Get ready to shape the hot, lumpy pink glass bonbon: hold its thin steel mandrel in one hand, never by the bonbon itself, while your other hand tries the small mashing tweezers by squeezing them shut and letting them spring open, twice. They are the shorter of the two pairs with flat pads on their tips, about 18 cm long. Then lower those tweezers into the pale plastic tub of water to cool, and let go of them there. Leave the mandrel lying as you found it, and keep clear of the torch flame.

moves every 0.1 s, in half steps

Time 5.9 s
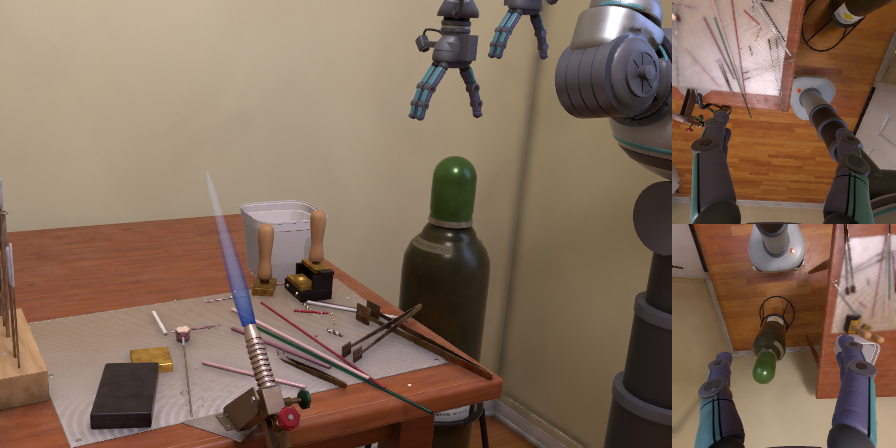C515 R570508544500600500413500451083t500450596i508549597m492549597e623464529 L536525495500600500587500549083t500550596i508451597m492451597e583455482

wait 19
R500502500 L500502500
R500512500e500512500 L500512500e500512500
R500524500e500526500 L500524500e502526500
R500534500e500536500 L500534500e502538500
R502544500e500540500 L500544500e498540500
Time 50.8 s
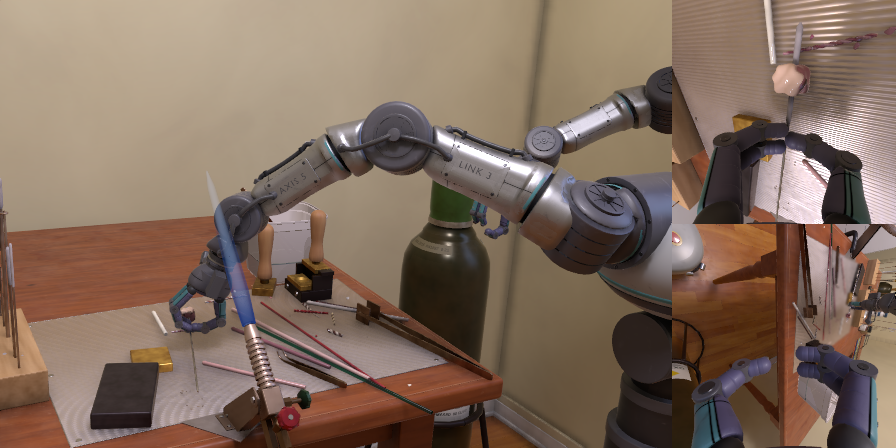C515 R560577535442571460441430460018t500485584i508514584m492514585e636523554 L454601478460591494589540523000t500507584i508497585m492497585e519533477

L494524483
L497518488
L501512494
L501508498
hold
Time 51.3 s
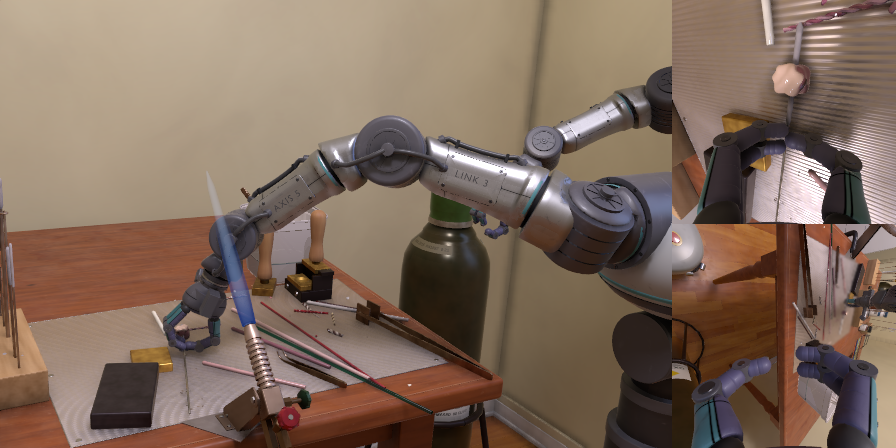C515 R560577535442571460441430460018t500485584i508514584m492514585e636523554 L453605476460591494589541522000t500507584i508497585m492497585e517537475

hold
L500500500
hold
hold
Lt500497498i500504498m500503499
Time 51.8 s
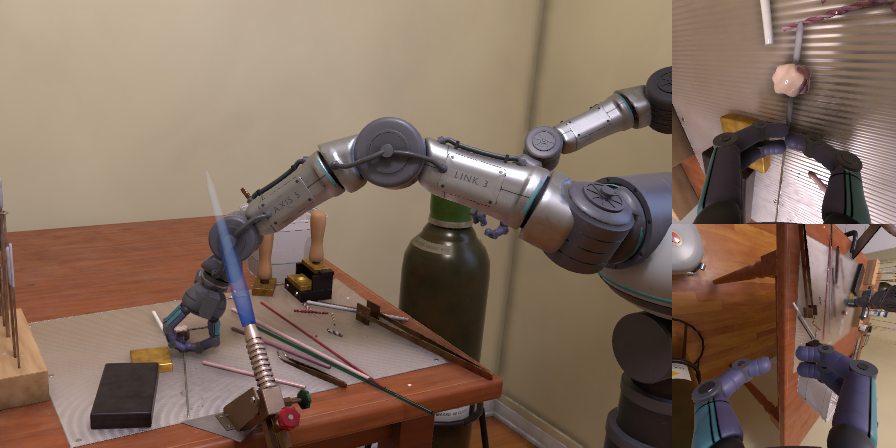C515 R560577535442571460441430460018t500485584i508514584m492514585e636523554 L453606476460591494589540522000t500507584i508497585m492497585e517537475

Lt500500501i500501500m500501500
Lt500501500i500499500m500499500
hold
Lt500502500i500498500m500498500
Lt500503500i500495500m500495500
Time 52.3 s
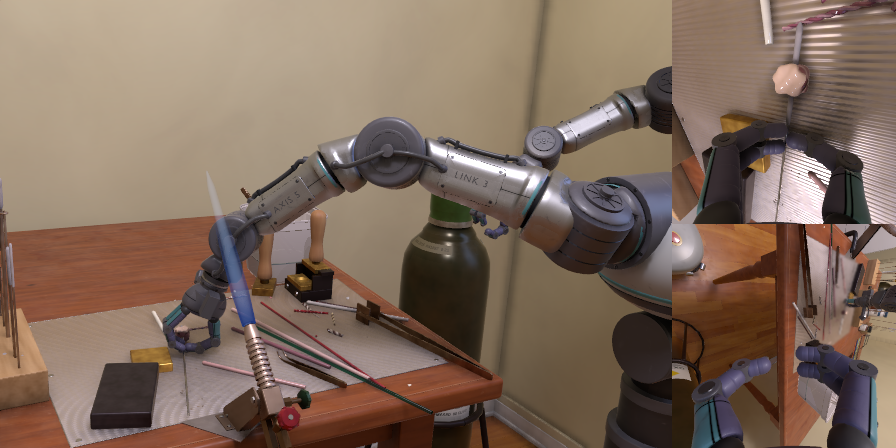C515 R560577535442571460441430460018t500485584i508514584m492514585e636523554 L453606476460591494589540522000t500508585i508497585m492496585e517537475

Lt500506500i500492500m500492500
Lt500507500i500491500m500491500
Lt500504500
hold
Lt500500499
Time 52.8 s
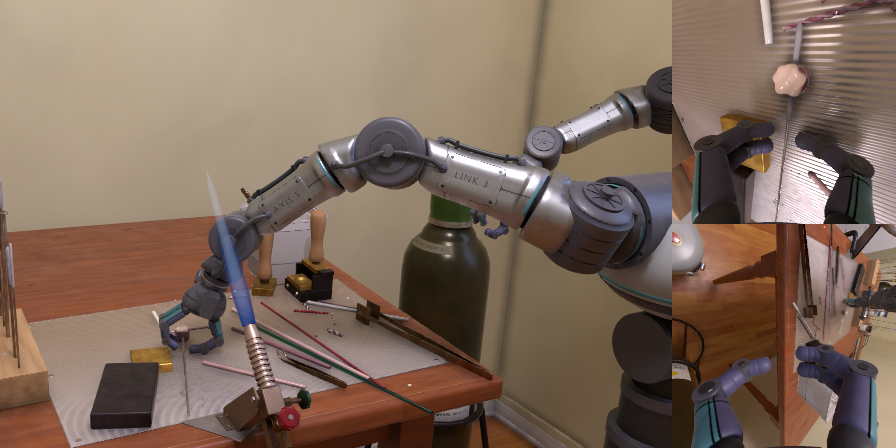C515 R560577535442571460441430460018t500485584i508514584m492514585e636523554 L453606476460591494589540522015t500514585i508487585m492487585e517537475

hold
hold
L502496500
L502492500m500500499
L504486501
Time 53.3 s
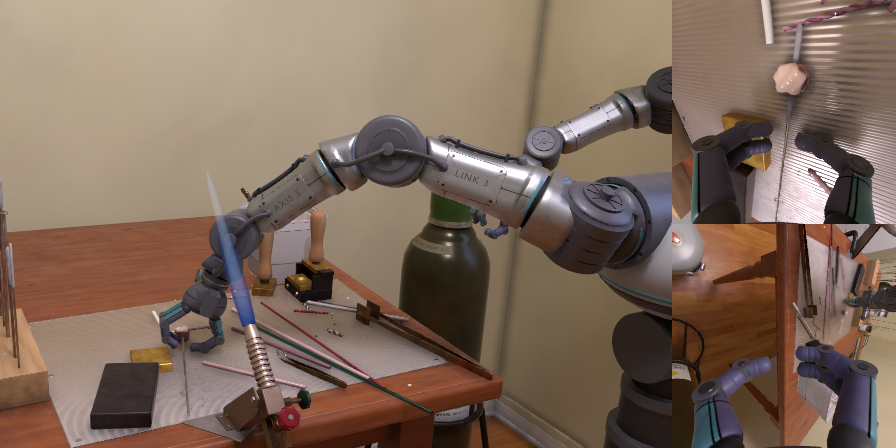C515 R560577535442571460441430460018t500485584i508514584m492514585e636523554 L453605475460591494589540522016t500514584i508487585m492487585e517536475

L513478503
L529468507
L544462512
L557458513
L563456513
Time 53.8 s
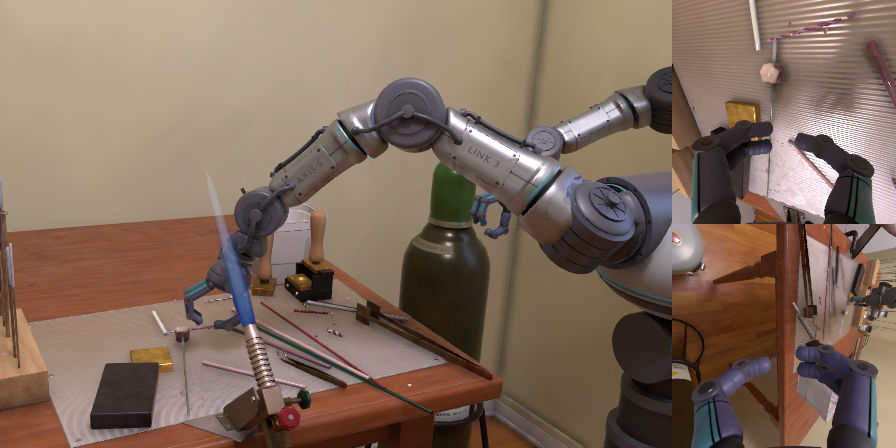C515 R560577535442571460441430460018t500485584i508514584m492514585e636523554 L462596478460591494589541522016t500514584i508487585m492487584e524524478

L565456515
L557464513
L539476507
R500500500 L519488503
L507494502
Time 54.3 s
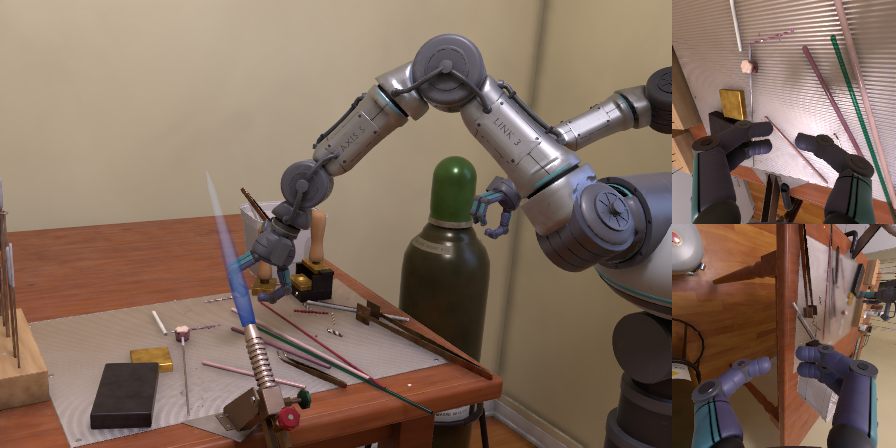C515 R560577535442571460441430460018t500485584i508514584m492514585e636523554 L475588481460591494589541522016t500514584i508487585m492487584e534512480

hold
L500500500
hold
hold
hold
